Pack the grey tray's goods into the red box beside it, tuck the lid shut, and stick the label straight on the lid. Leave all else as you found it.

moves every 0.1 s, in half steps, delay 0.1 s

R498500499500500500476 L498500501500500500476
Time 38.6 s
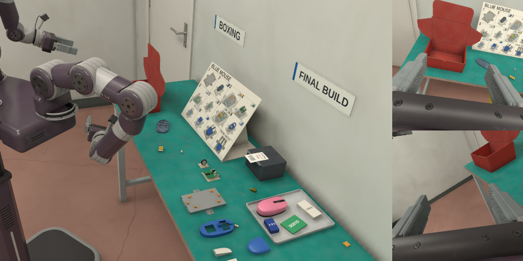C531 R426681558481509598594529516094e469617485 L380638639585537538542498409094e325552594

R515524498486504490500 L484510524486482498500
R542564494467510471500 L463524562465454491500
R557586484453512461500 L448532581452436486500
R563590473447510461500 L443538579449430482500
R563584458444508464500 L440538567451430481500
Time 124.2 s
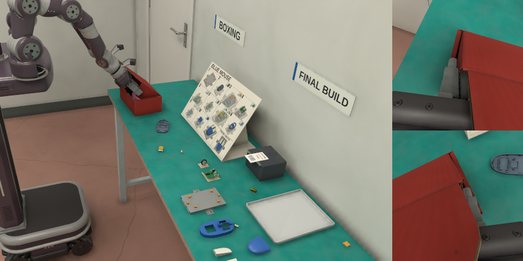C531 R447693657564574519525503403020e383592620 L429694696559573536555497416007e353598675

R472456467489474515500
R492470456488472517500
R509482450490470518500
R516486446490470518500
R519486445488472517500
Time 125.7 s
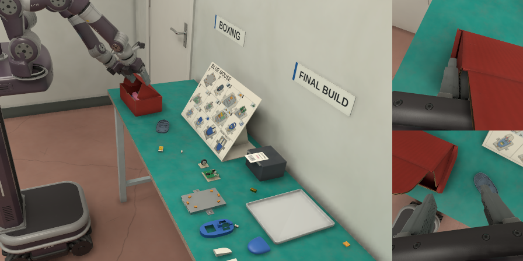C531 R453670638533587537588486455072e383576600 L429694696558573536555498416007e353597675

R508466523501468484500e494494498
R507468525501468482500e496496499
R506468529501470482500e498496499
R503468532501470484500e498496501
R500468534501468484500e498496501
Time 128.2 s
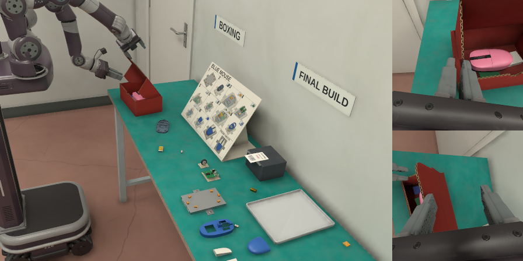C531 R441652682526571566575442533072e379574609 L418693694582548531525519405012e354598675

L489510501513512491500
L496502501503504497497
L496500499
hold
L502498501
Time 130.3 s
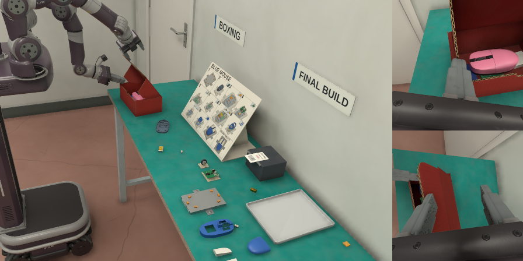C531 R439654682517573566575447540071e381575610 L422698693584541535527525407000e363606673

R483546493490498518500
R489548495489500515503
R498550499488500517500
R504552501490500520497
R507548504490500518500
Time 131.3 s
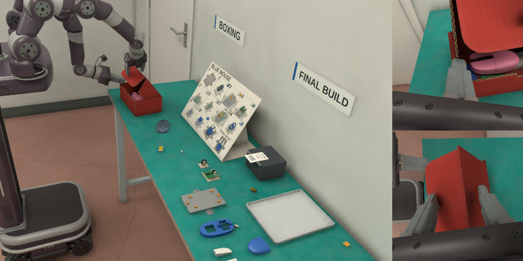C531 R438678682486585550586485549065e400588621 L422698693584540535527525407000e363607673

R512518508
R510514507502500494497
R508510507504502493500
R507508504505502491497
hold
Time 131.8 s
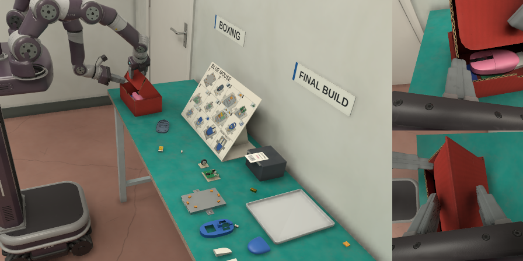C531 R441683683486586550586486549059e403593623 L422698693584540535527525407000e363607673

R501500502501500496497
hold
R499500502502500499497
hold
R498500501500500500497
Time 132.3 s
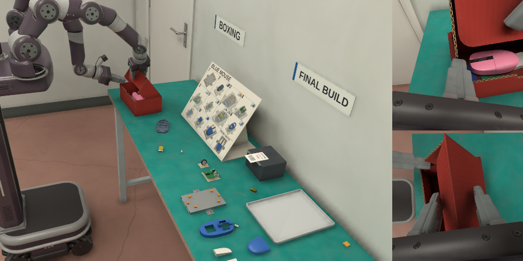C531 R442684684488585551585482549051e403593623 L423698693585540535527525407000e363607673

hold
R498500501500500500497
L494502500
L488494498
R494502500500500500504 L479484494
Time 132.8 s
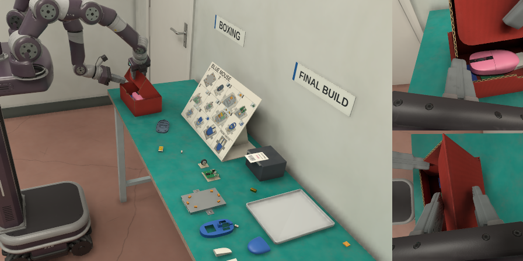C531 R442684684489585551585482549047e403593623 L422698693585540535527525407000e363607673

R487510496505500491500 L466474488
R480518492512500481500 L451470481
R476524489513502479500 L443466474
R476526489510502480500 L443468474
R478526489509500484500 L462482487
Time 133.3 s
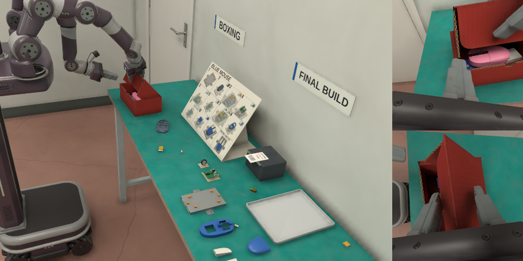C531 R439687682499582557583469546052e398593620 L412691689584541535527525407000e357599669

R480524490505500489500 L489492497
R484518491502500494500 Le526502491
R484510491500500500510 Le525502495
R482508490
R482508490500500500511
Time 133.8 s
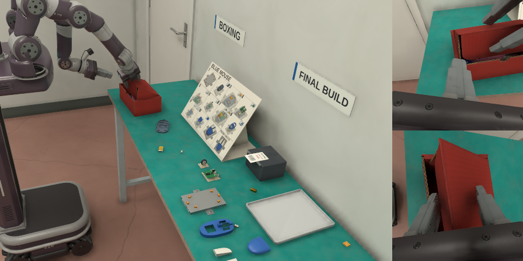C531 R435692680507579561580459545063e392596617 L408689687584541535527525407000e358596666

R479514487
R479516487499500502511
R478522489
R482524490
R487516494
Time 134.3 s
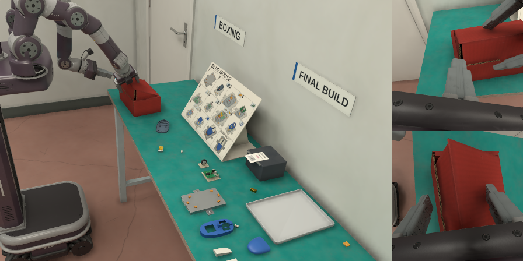C531 R431696677507579561580459544086e390598616 L407689687584541535527525407000e358596666

hold
hold
hold
R491510495500500500504
R485520493
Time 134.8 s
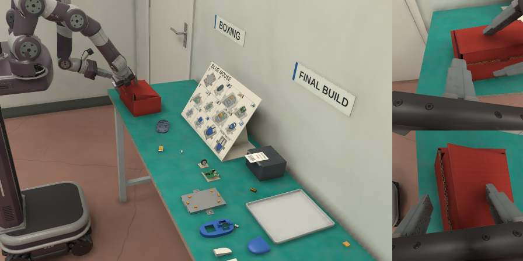C531 R429698677507579561580459544087e389599616 L407689687584541535527525407000e358596666

R487522494
R490520497
R494518498
R496514499
hold
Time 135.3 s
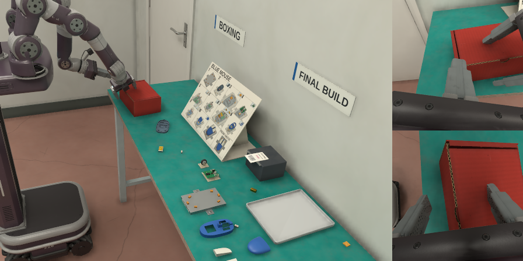C531 R427704676507579561580459544091e389603615 L407689687584541535527525407000e358596666

hold
R493472496
R487440494
R485424493 L496498499
R485430493
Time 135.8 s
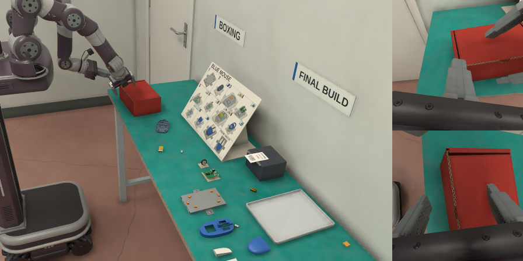C531 R426696675507579561580459544090e387598614 L408689687584541535527525407000e358596666

R490456497
hold
hold
hold
R500496500
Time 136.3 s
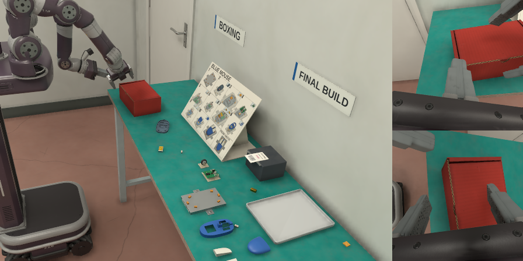C531 R425689674507579561580459544090e384590612 L407689687584541535527525407000e358597666

R498496499
B500497503
B502487513
B504474526
B506461538
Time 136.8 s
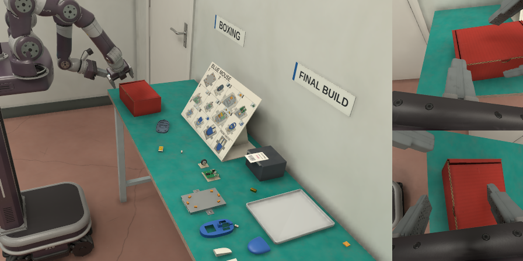C531 R425688675505579561578459547090e385590611 L407689687583541537529525408000e359596665

B508451548
B509444555
B510442558
B510443557
B509448552
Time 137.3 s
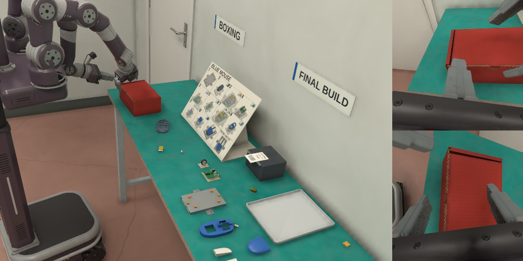C531 R431688670493579561568459561090e403590602 L411689679574541553547526415000e367596649

B507455545
B506465535
B504478522
B501491509
hold
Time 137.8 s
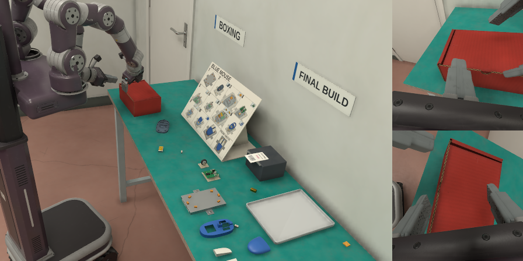C531 R436689669484579560559459570090e419590597 L415689675566541563558526423000e376597639

hold
hold
hold
hold
hold
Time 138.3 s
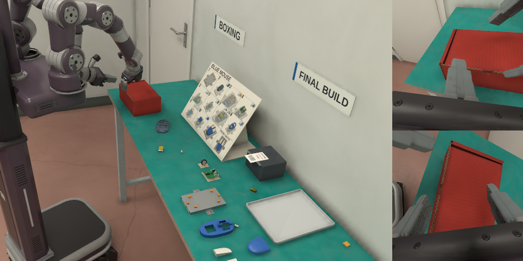C531 R435689669485579560559459570090e419590597 L414689675566541563558525422000e376597638

hold
hold
R539510482493508494496 L490510512500496515500
R580522464486518490500 L484522524500492529500
R593524455483520488496 L484526526496492534500
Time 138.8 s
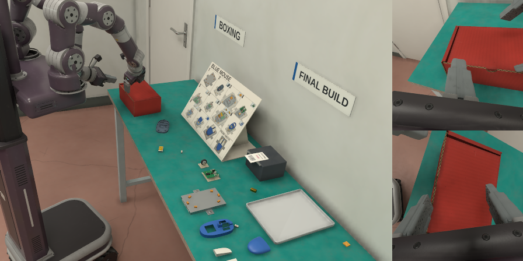C531 R441690666489581557561460568086e420590597 L413691677562546564557530424000e376596639

R592522452483520487500 L483526522494492534500
R591520448484522485496 L480524517491494535500
R590520444486522485500 L480522511488496534500
R589516441486522485496 L482522505486498531500
R589514439486522485500 L485520500483500530500
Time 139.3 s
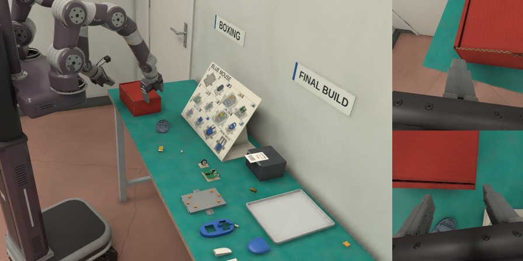C531 R467696653509589545569461561074e430590597 L409698682540567562549541423000e378591643

R588514437488520486496 L490516493479504529500
R585512434488520486500 L491514487475506526500
R583510431488522484496 L496510480475508522500
R582506429488522484500 L501504475471510519500
R579504426488520484496 L506498473471512514500
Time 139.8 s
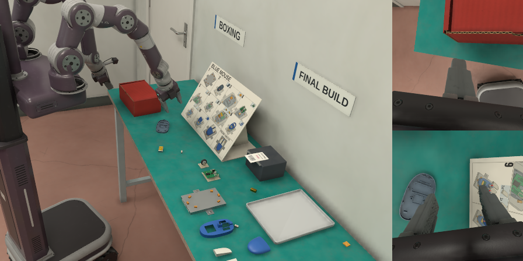C531 R492700635529590532575458551066e440591594 L407702679523587544535534413000e380585648

R578504423491520483500 L509496469469514512500
R576504421491520483496 L517490465469516507500
R574500420491520483500 L521482465468518501500
R571498417493520483496 L525476466470520497500
R566498413493518483500 L527470466470520495500
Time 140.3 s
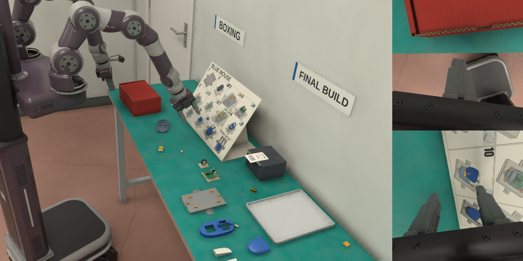C531 R514701614546587518577451541054e449594588 L412700670521597513519509402000e378579652

R564496413491518483496 L529464467473520492500
R563494410491518481500 L535458467475520486500
R561490410494518479496 L540454470476520482500
R557490407494518479500 L543452475478520477500
R554488405493518481496 L543454482483516474500
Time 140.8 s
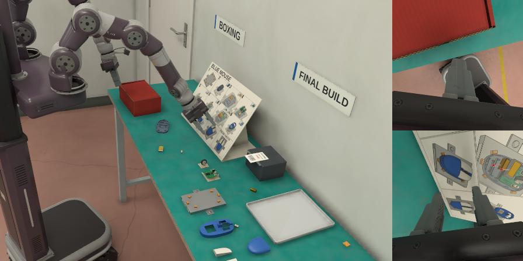C531 R532700590562579504574440531046e453600578 L422689661531594485499484401000e370577652

R550484404494516479500 L542458492489514476500
R548484404494516477496 L538470518494520479500
R545482405496516478500 L533482541498526480500
R543482406496514478496 L530486553500528479500
R539482407496512478500 L529488557503528478500
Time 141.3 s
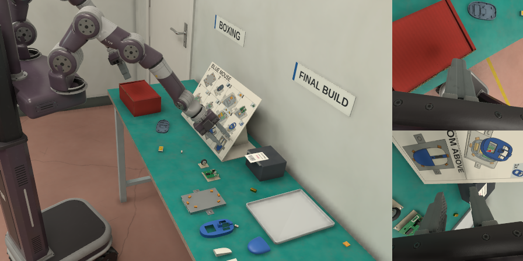C531 R546696564575565490566428523034e453608567 L433681665545584469475479406000e368580656

R533482412498510479496 L524490553504526478500
R528486421500508479500 L520492550504522478500
R523490432501504482496 L518494545504518478500
R520494441503502484500e502534471 L515498540504514480500e503516518
R518498455506498487500 L506506542506512479500
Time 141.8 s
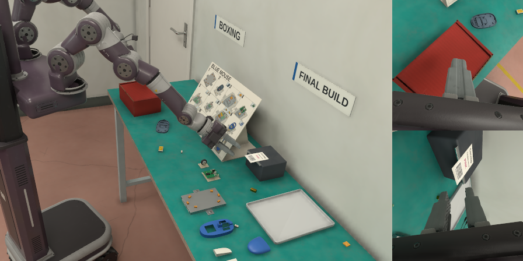C531 R555693542585551485553418519026e451621557 L440679679553575461451490413000e370589666

R515500471510494488500e516512474 L500512542507512477500
R506504487511492493500e524494476 L498508527507508485500
R500504500514490496500e523488480 L497500510504502495500e498510501
R495504509515488498500 Le497506497
R489502515516488501500
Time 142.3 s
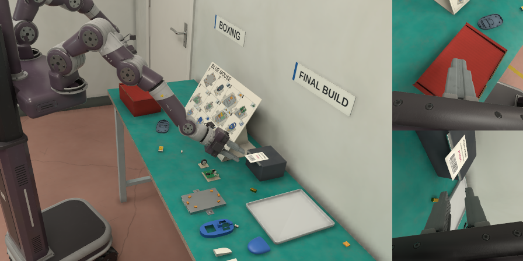C531 R558695538589546496546412514026e455622550 L441681686560570460444500417000e369595672

R478494523518488501500
R472492525518488503500
R481492515512492502500
hold
hold
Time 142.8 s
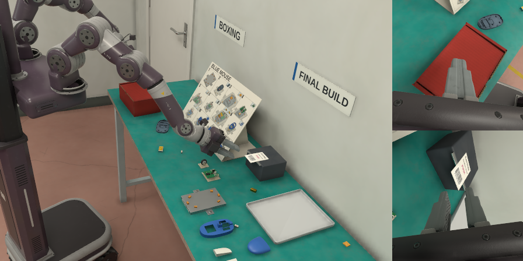C531 R554694542588547511546412506026e456617547 L441681686560570460445500417000e369595672

R513508506503498484500
R526518510505498470500
R530524511504500466500 L498500499
R533520510504500468500
R538516507504500474500
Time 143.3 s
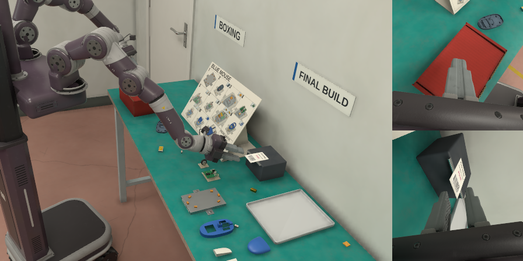C531 R560699544595528513528404504026e457630547 L441681685560570460445500417000e369595671

R542510506501502482500
R534506506
R522502504e520514502 Le502500501
hold
R500496500
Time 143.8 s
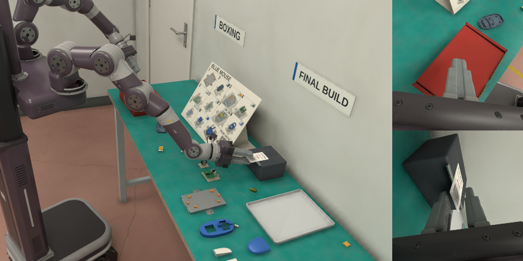C531 R569702546598518513517402502026e461645548 L441681685560570460445500417000e369595672

hold
R498498499500500500496
hold
R498496499500500500496
hold
